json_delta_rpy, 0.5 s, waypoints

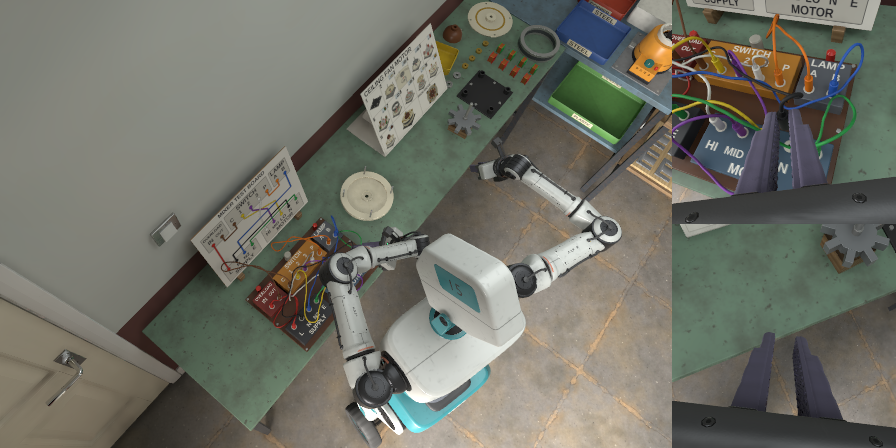R 434 -533 191, 49 -13 -86, -26 -97 0, 20. L 437 -19 138, 55 46 -70, 64 -77 -1, 11. Base. Camera 20 451 1825, 29 -26 -92, -58 -81 5

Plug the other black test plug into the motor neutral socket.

{"right": {"position": {"x": 0.3, "y": 0.4, "z": 0.2}}, "left": {"position": {"x": -2.3, "y": -1.3, "z": -9.4}, "rotation": {"roll": -0.2, "pitch": 0.1, "yaw": -0.1}, "grip": 0.00}, "base": {"forward": 0.1, "left": 0.0, "turn_left": 0.0}}
